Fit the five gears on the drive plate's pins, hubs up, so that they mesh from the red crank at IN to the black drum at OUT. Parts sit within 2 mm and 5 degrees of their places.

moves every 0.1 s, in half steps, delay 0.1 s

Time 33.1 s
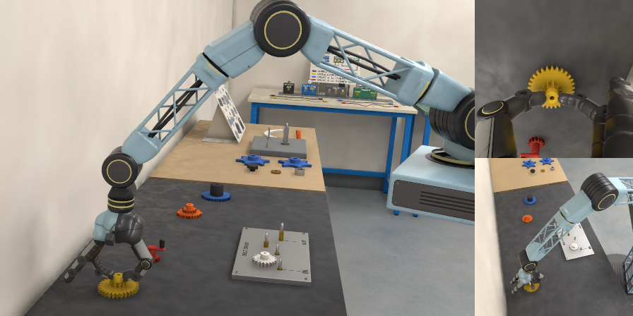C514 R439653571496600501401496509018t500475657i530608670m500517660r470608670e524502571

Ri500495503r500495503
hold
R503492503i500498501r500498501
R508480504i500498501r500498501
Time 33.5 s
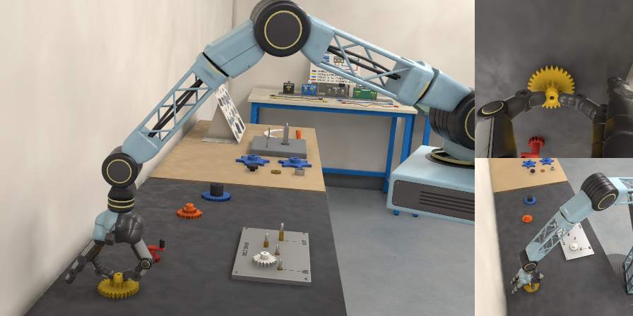C514 R439653571496600501401496509018t500475657i530604672m500517660r470604672e524502571

R524464513
R546452528
R568452542i500498501r500498501
R581458549499502498500
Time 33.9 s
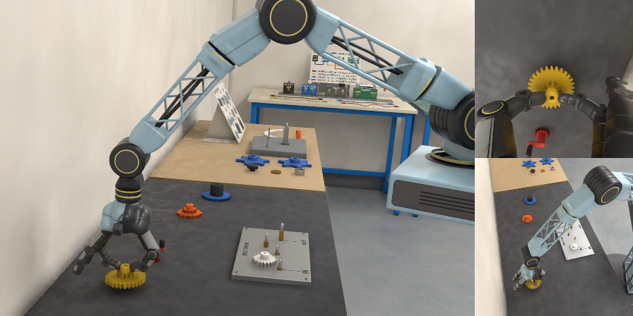C514 R444646574495600501401495509018t500475657i530603673m500517660r470603673e528494573

R586466550499502498500
R588472551499502498500
R591478552499502498500i500498501m500489494r500498501
R591480552499502498500
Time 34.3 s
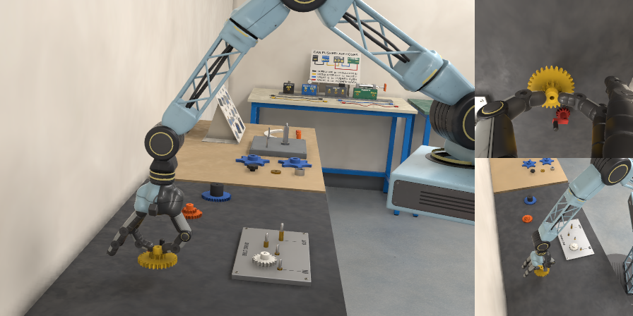C514 R463639585495600501401495511018t500475657i530601674m500517660r470601674e536478580

R589484553
R589486553499502498500
R589488553
R591490552501504497500
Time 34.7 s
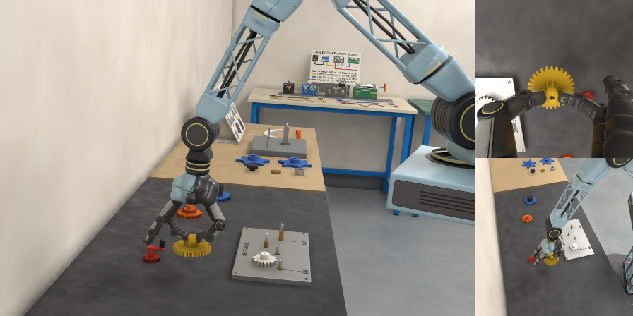C514 R482635597495600500401495512018t500475657i530600675m500516660r470600675e544467589

R591492552
R591494552499502498500
R592496554
R592498554499502498500
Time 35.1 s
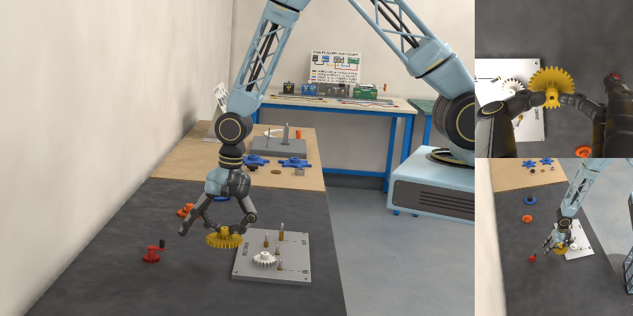C514 R502634608495600501401495514018t500475657i530600675m500516660r470600675e551459598

R590502551
R590506551499502498500
R587512554
R583520549500502500500
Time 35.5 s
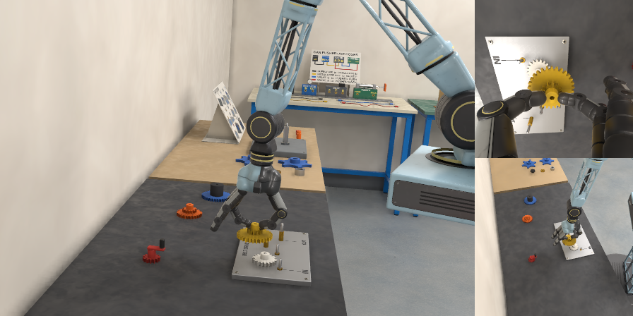C514 R522634620496600501401495515018t500475657i530600675m500516660r470600675e558455610

R566524536
R540526522499502498500
R517520511
hold
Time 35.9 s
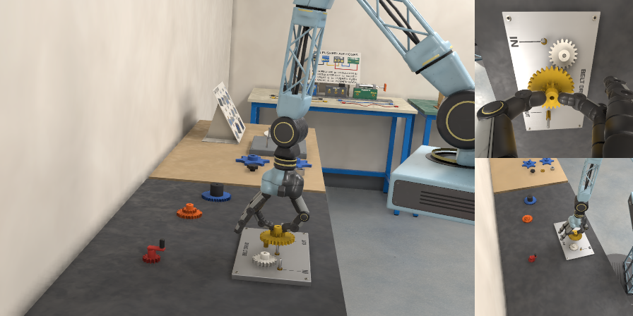C514 R536639629495600500401495516018t500475657i530600675m500516660r470600675e559457622

hold
R502500499502500499500
R500500500
hold
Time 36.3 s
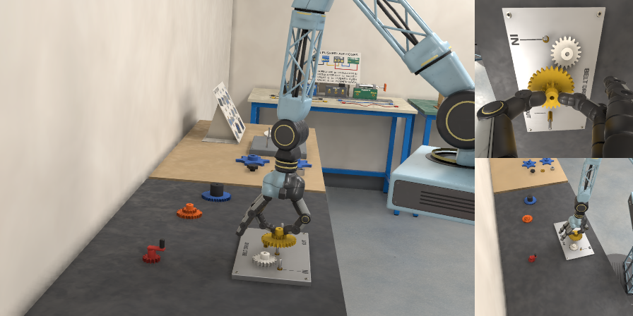C514 R537640629496600501401496516018t500475657i530600675m500516660r470600675e558457622

hold
R500502500499500503500
R500506500500500506500
R500510500
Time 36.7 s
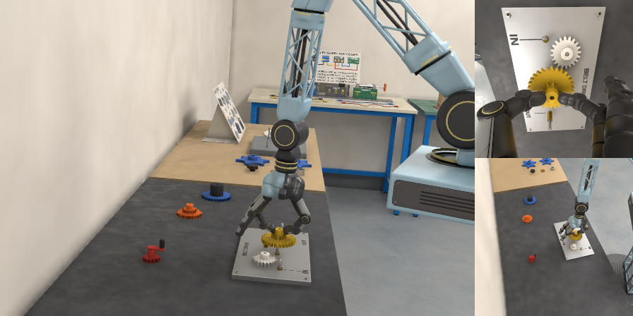C514 R536641629495600501401495516018t500475657i530600675m500516660r470600675e558458622

R499510498
R497510499501500502500
R498510501
R501510502
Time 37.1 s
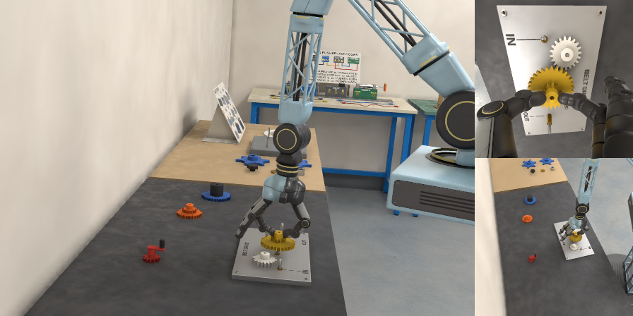C514 R536643629493600501402493516018t500475657i530600675m500516660r470600675e557459624

R500510500
R500510500
R500510500
R500510500
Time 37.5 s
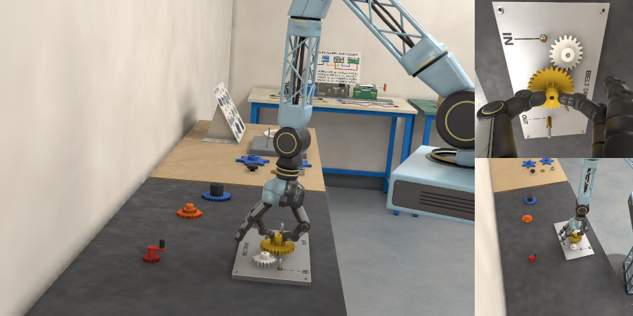C514 R536645629493600501402493516018t500475657i530600675m500516660r470600675e555462625

R500510500
R502512499
R502512499
R500508500t500506498i500499500m500488493r500499500
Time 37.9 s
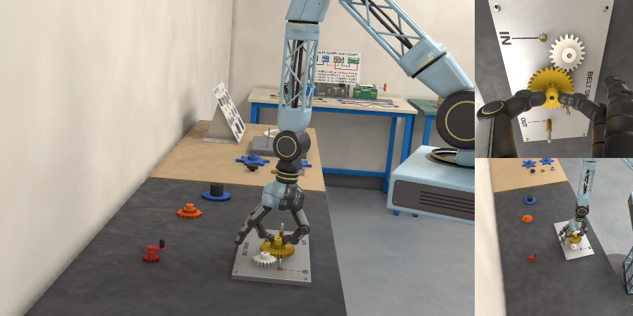C514 R536648629493600502402493516018t500475657i530600675m500516660r470600675e553464626

hold
hold
Rt500505499i500499501m500491496r500499501
R500498500t500502500i500499500m500497499r500499500
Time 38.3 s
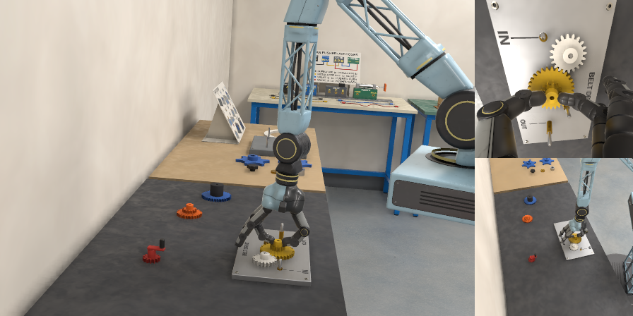C514 R536649629493600501402493516018t500475657i530598675m500516659r470598675e552465626

Rt500500499i500501500m500500501r500501500
R500498500t500499499i500501500m500501499r500501500
R500498500m500500499
Rt500499500m500501499
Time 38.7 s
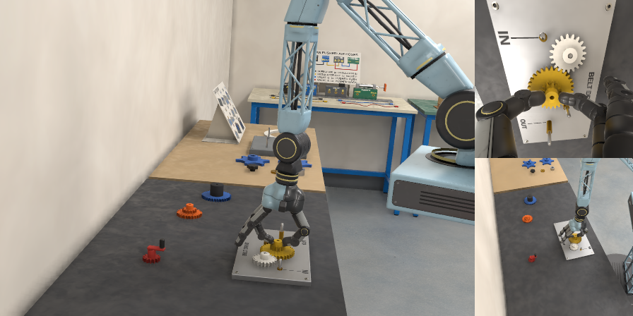C514 R536649629493600501402493516021t500473657i530600675m500518660r470600675e552465626

Rt500497500i500499500m500503500r500499500
Rt500493500i500508495m500509500r500508495
Rt500490500i500517489m500513500r500517489
Rt500490503i500520487m500513500r500520487
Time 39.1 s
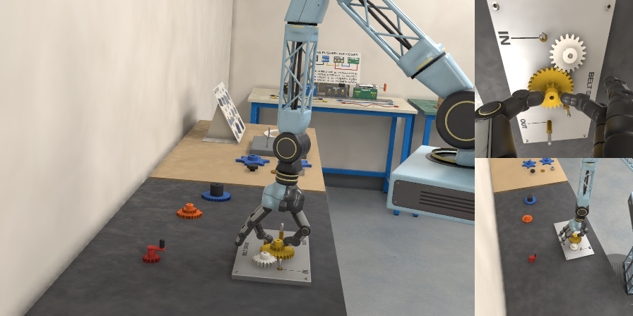C514 R536648629493600502402493516030t500470657i530602673m500523660r470602673e552464626

R500498500t500494502i500514490r500514490
R500486500t500498500i500510492r500510492
R498472505t500501499i500505495r500505495
R483460523t500501499i500505496r500505496
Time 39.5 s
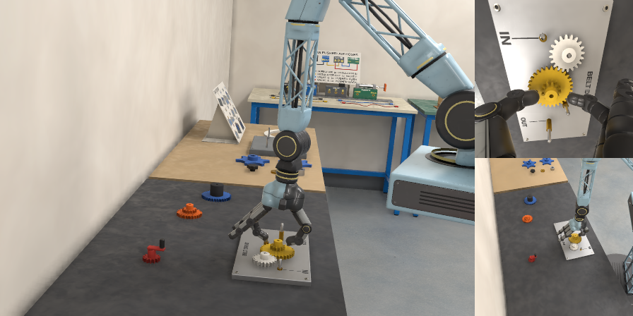C514 R536646629493600502402492516047t500463658i530619662m500534660r470619662e553463625

R461458546499498498500i500505496r500505496
R445466566i500503497r500503497
R435476579i500504496r500504496
R430484583500498500500
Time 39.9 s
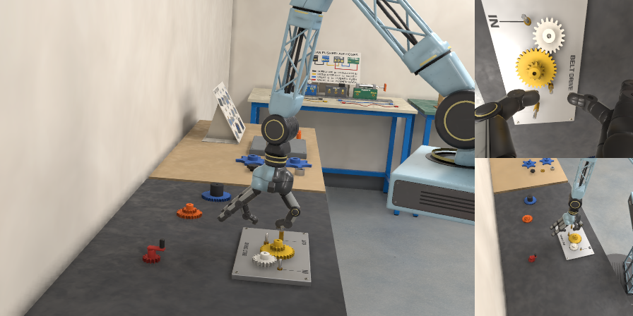C514 R527638640493600501401493515047t500463658i530622659m500534660r470622659e560458627

R430488583500496500500
R430490584e491522529
R430494584500498500500e485528529
R428498583e484534533
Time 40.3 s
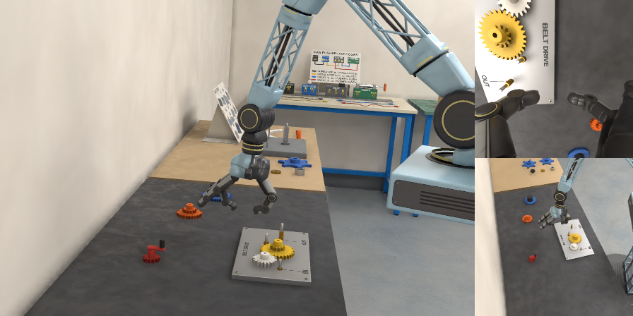C514 R511636658494600500401494513047t500463658i530624657m500534660r470624657e560461634

R428500585502498499500e483538536
R430502584502498499500e481542536
R430504583
R430508584500498500500
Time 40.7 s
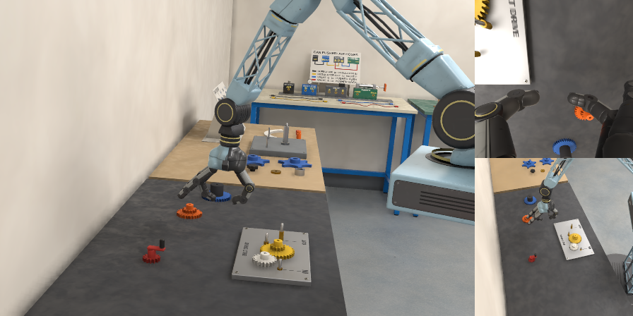C514 R496636677495600500401495512047t500463658i530625657m500534660r470624657e556470642

R430510584
R430514583503498501500
R431518580503498501500
R434526577501498502500
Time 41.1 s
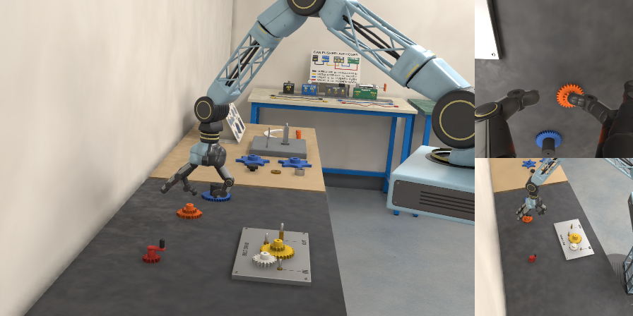C514 R480638695496600500401496510047t500463658i530625657m500534660r470624657e550483651

R443532571501498502500
R461532550
R479528524
R492516507
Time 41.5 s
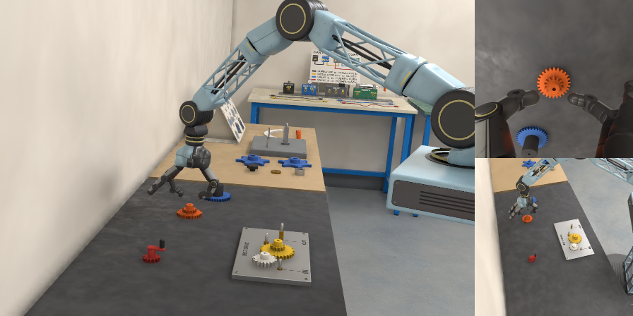C514 R469645708496600500400496509047t500463658i530625657m500534660r470624657e545499659

hold
hold
hold
R499510498t500503500m500496500
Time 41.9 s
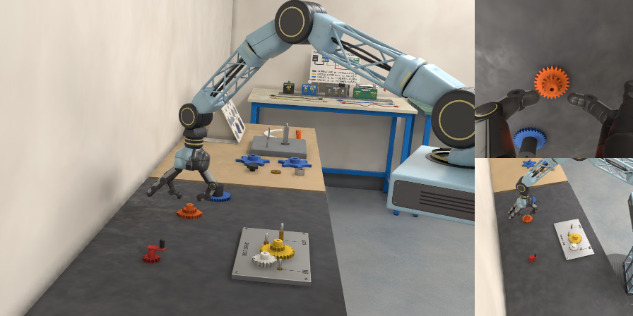C514 R469646708495600500401495509047t500463658i530625657m500534660r470624657e545501659

R499522498t500506500m500493500
R499528498502500499500t500509500m500490500
R500526500t500510500m500489500
R500520500t500511500m500488500
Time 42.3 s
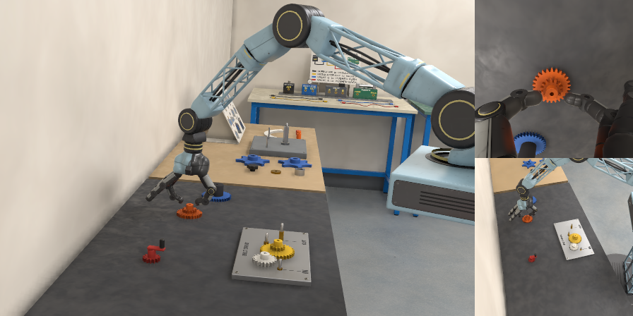C514 R469651708496600501401496509034t500469658i530625657m500527660r470624657e543504659

R501514502t500510500m500495500
Rt500497500m500495500
Rt500496499i500500501m500497498r500500501
Rt500498498i500495505m500492496r500495505
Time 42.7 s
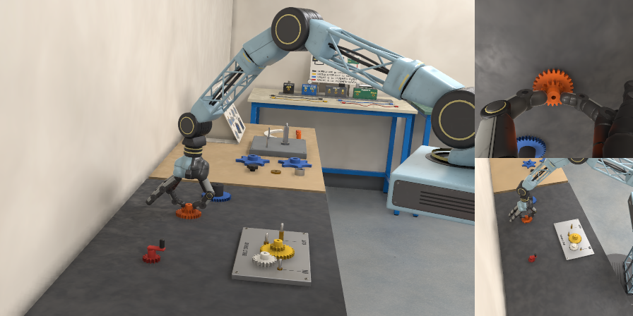C514 R469653708496600501401496509021t500475658i530625657m500520661r470625657e543506660

Rt500504497i500493506m500490494r500493506
Rt500506497i500491507r500491507
Rt500508497i500491507m500490496r500491507
R501498497i500492506m500491497r500492506
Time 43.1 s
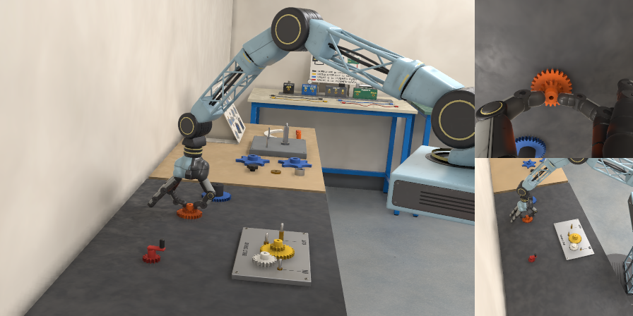C514 R469653708496600501401496509018t500474657i530617663m500516658r470617664e543506660

R504488494i500492505r500492505
R510474488i500492505m500490496r500492505
R527458469500498500500i500492505r500492505
R546452450i500492505r500492505
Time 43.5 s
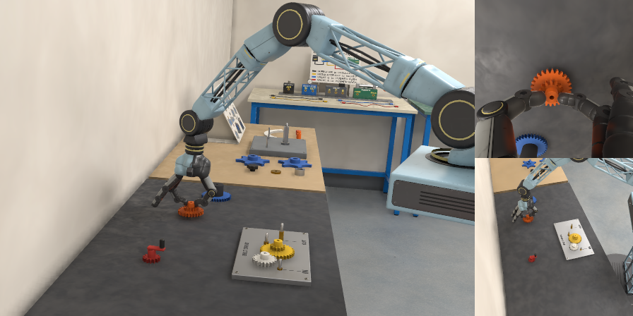C514 R471650706496600501401495509018t500475657i530607670m500516659r470607670e543503659

R557454435500496500500i500492504r500492504
R565462428
R567468427497496499500
R567470425497496499500i500496502r500496502
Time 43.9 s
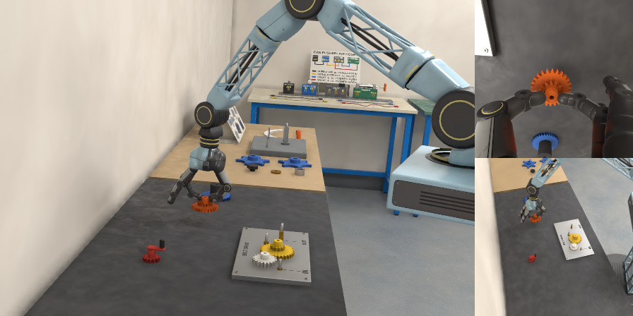C514 R484641692495600502400495506018t500475657i530598675m500516659r470598675e549485652

R569474424499496498500
R568478423499496498500
R568480423499496498500
R569482424497496499500
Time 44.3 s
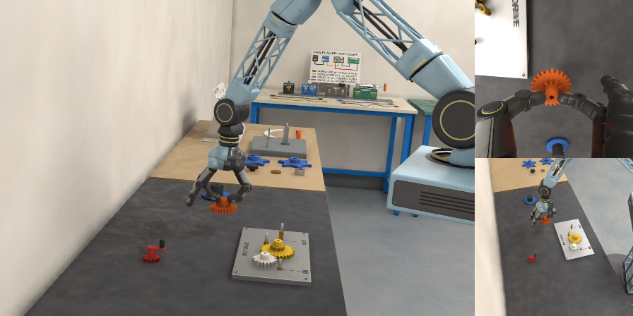C514 R498635675495600502400495503018t500475657i530595676m500516659r470595676e556471644

R568486423497496499500
R568488423499496498500
R569492420499496496500
R570498422497496497500
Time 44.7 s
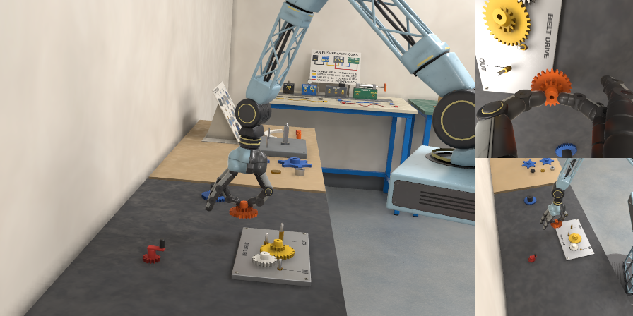C514 R514632658495600501400495500018t500475657i530595676m500516659r470595676e562460636

R565506428497496499500
R560514436
R539522454499498498500
R519524476
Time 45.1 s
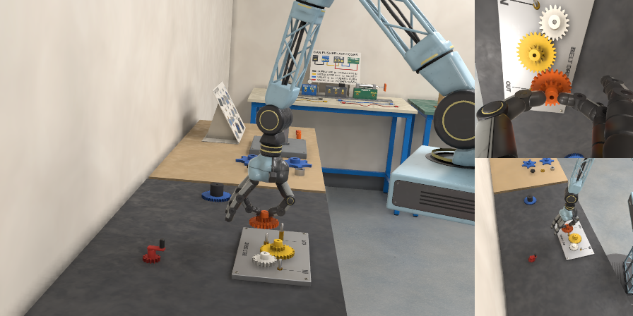C514 R527634643495600500400495498018t500475657i530595676m500516659r470595676e564455630

R506516494
hold
R502498499
hold
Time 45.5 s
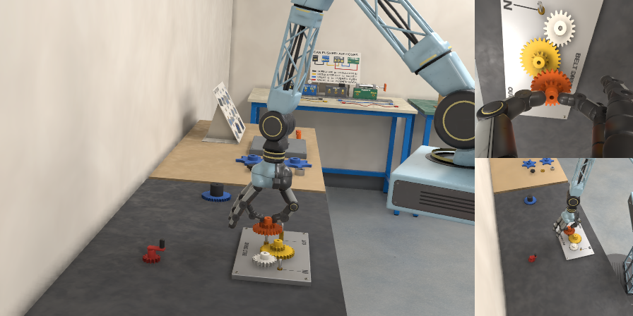C514 R529637642496600500400496498018t500475657i530595676m500516659r470595676e562457630

R500500500
R500504500499498503500
R502508499499498504500
R502512499499498504500
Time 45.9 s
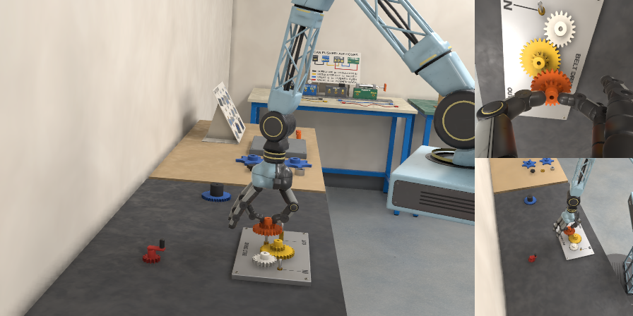C514 R529638641495600500400495497018t500475657i530595676m500516659r470595676e562457630

R500512500
R500510500
R500510500
R500510500
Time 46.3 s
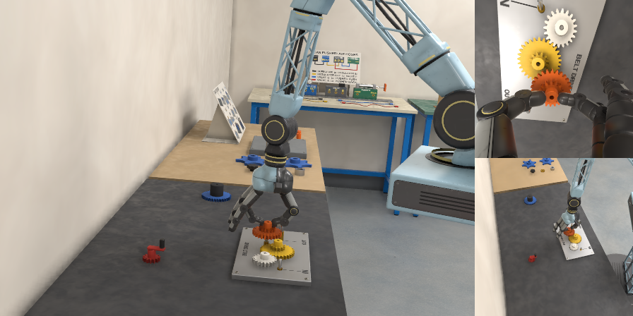C514 R529640641494600500400494496018t500475657i530595676m500516659r470595676e561459633

R500510500
R502510499
R502512499
R500512500
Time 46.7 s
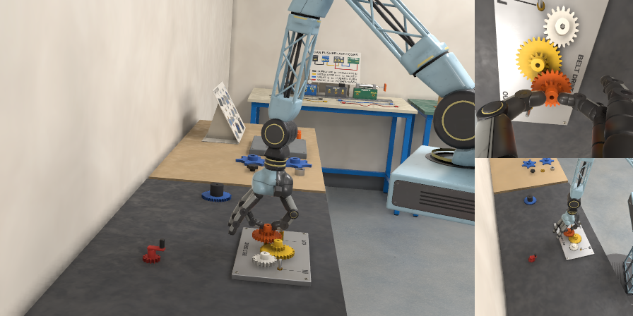C514 R529643641494600500400494496018t500475657i530595676m500516659r470595676e559461633

R500510500
R500510500
R500510500
hold
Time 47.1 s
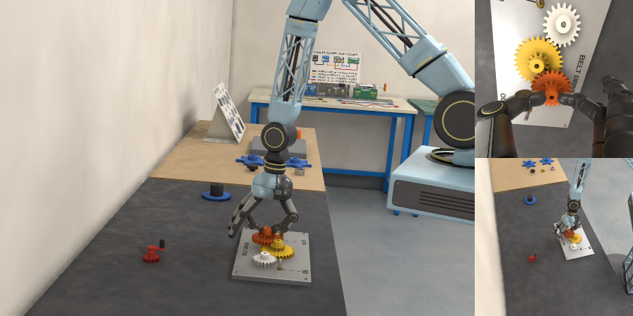C514 R529645641494600500400493496018t500475657i530595676m500516659r470595676e558463634

hold
R502500499
hold
Rt500505498m500492497
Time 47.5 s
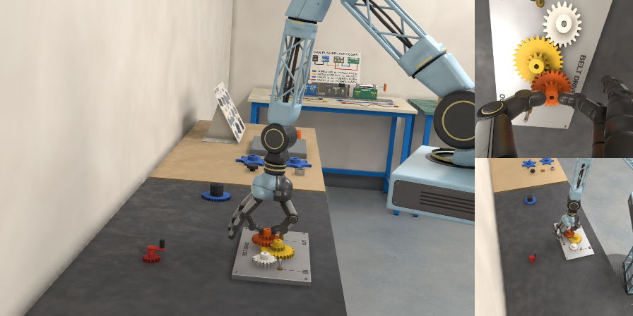C514 R529646641493600500400493496018t500475657i530595676m500516659r470595676e557464635

Rt500502499m500497499
R500498500t500499500m500500501
Rm500501500
R500498500t500499500
Rt500499500m500501499
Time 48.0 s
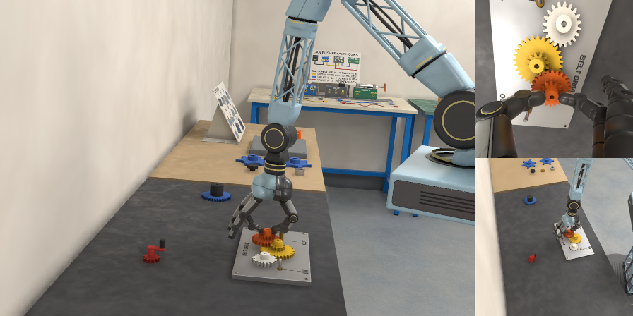C514 R529646641494600500400494496021t500474657i530595676m500518660r470595676e557464634

Rt500497500m500502499
Rt500492501i500510495m500509499r500510495
Rt500490500i500517491m500513500r500517491
Rt500489504i500522486m500514501r500522486
Rt500492505i500519487m500511504r500519487
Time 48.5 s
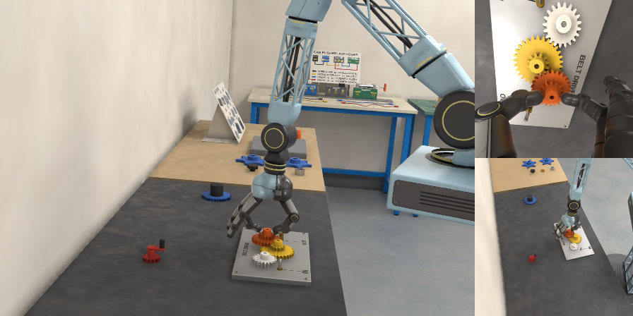C514 R529645641494600500400494496034t500468658i530603673m500525659r470603673e557464634

R500498500t500496503r500511491
R500486500500502500500i500508493r500508493
R497472499500504500500i500504496
R475462490500514500500m500501500r500504497
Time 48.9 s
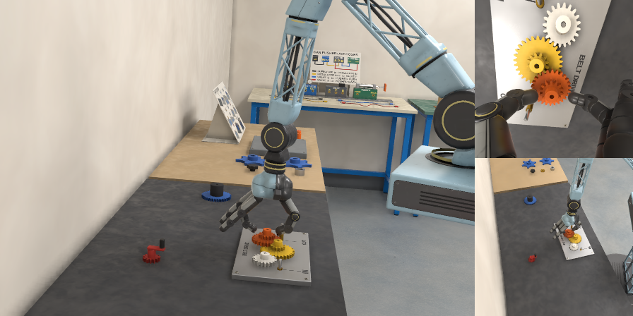C514 R529644642494600500400494497051t500461661i530621660m500536663r470621660e558463634

R447458483500528500500i500502498
R423464474499542498500
R409472471499550498500
R402480469502554499500
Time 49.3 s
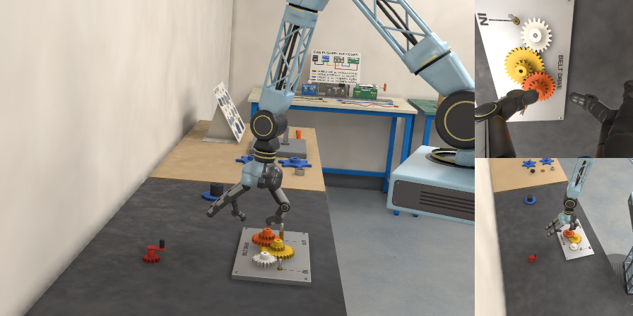C514 R519636638494600500402494517052t500461661i530624657m500536663r470625657e559458624

R402486469502556499500
R399490468500556500500
R397494469500558500500
R395498467500558500500e452544407
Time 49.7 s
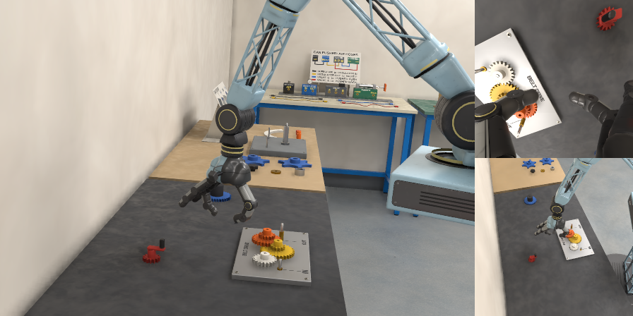C514 R497632631496600502418495556052t500461661i530624657m500537663r470625657e550462605

R394500466503558501500e453550411
R396504465503558501500e455556421
R397510469501558502500e454564430
R400518470501552502500e454572442
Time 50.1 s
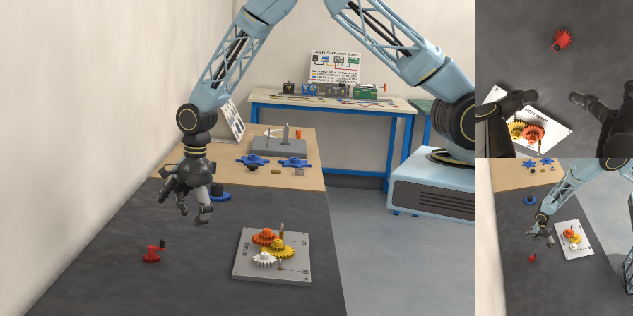C514 R474632623498600504451496587052t500461661i530624657m500537663r470625657e539473587

R405524472501542502500
R431528480501528502500
R462528488501516502500
R486520497
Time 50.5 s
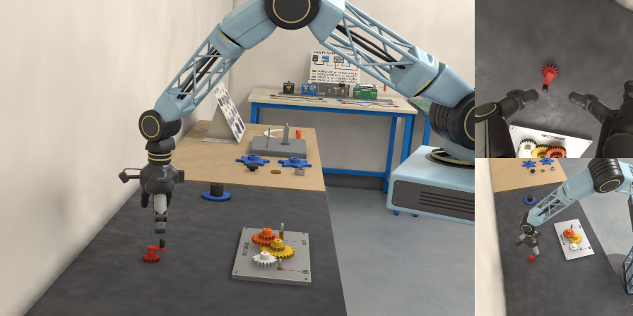C514 R455637617500600504481496598052t500461661i530624657m500537663r470625657e530488577

hold
hold
hold
hold
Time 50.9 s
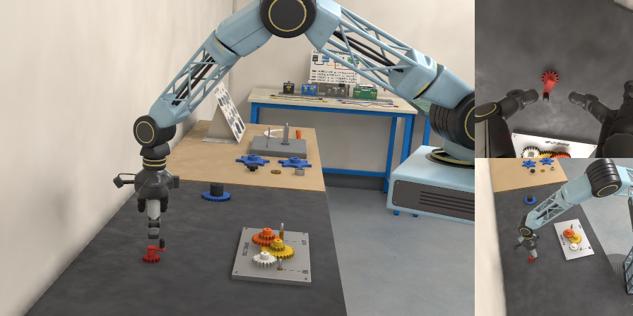C514 R453640616499600504484496599052t500461661i530624657m500537663r470625657e529491576

hold
R501500502500502500500
hold
hold
R499516496t500501499m500499499
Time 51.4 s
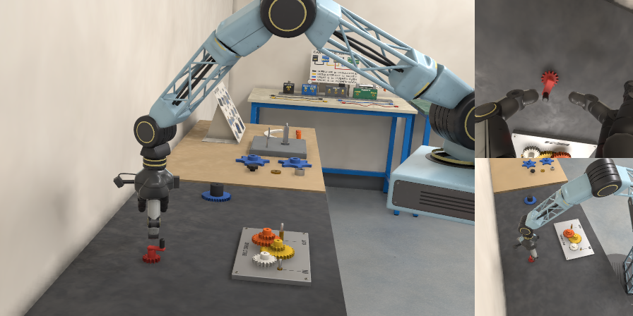C514 R453640616499600504485496599052t500461661i530624657m500537663r470625657e529491576

R497534492t500505497m500496497
R498546494t500508497m500493497
R497548499t500511498m500490498
R501546502t500509499m500490499
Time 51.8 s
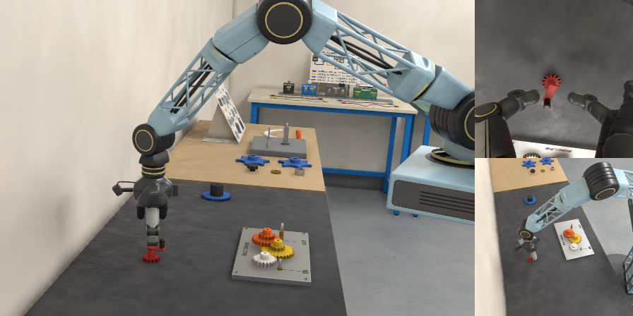C514 R453646615499600504485496599045t500464659i530624657m500533661r470625657e526495576

R500540500m500489500
R502528499t500506500m500489500
R500516500t500507500m500495500
R500506500t500509500m500495500
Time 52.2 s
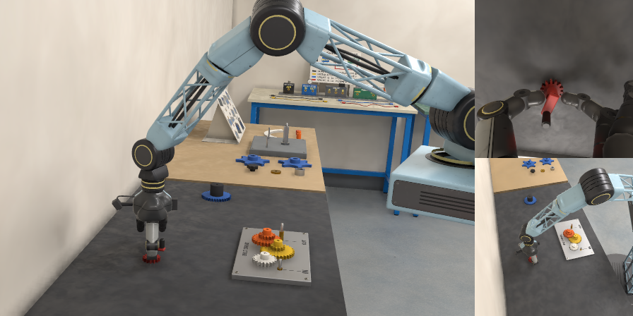C514 R453655615500600504485496599024t500473658i530624657m500521660r470625657e524501577

Rt500498499m500499499
Rt500498498i500497503m500494497r500498501
Rt500500497i500494505m500489494r500494505
Rt500504497i500493506m500488494r500492506
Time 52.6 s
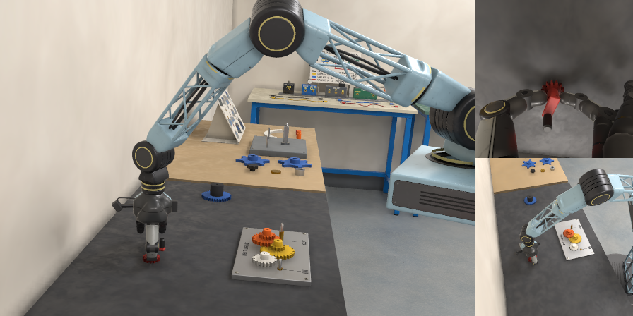C514 R453656615499600504485496599019t500476658i530624657m500518660r470624658e523502577

Ri500492506m500492496r500492506
R503498501499498498500t500508498i500492506m500491497r500492506
R508486499i500492506r500492505
R518472498500496500500i500492505m500490497r500492505
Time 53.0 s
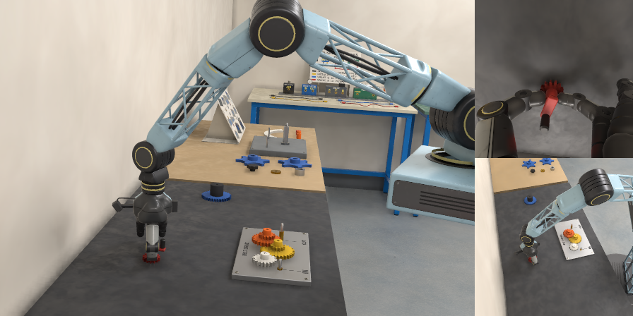C514 R453656615500600504484496599016t500475657i530615664m500515658r470615665e523502577

R549460493500486500500t500507497i500492505m500489495r500492505
R579456489500474500500i500492505r500492505
R597458486500460500500i500492505m500488494r500492505
R603464486499448498500i500492505r500492504
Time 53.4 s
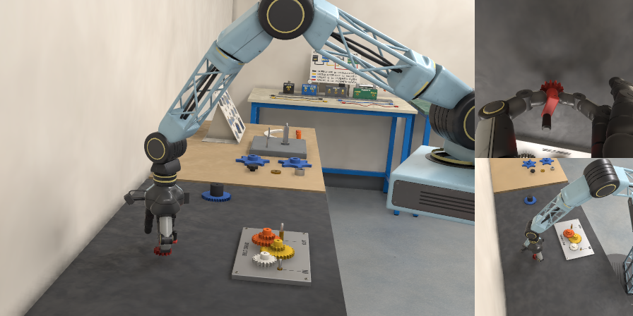C514 R463648614499600504474496596016t500476657i530606671m500516660r470605671e529490578

R605472484499444498500i500493504r500492504
R607476485499444498500
R609478484499446496500
R609482484499446496500
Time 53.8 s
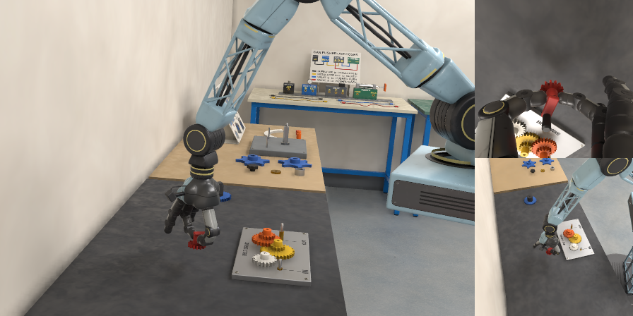C514 R486642611496600504437495578015t500476657i530598675m500515660r470597675e540472585

R609486484499444498500
R609488484499444498500
R609492484499446496500
R609498484499448496500
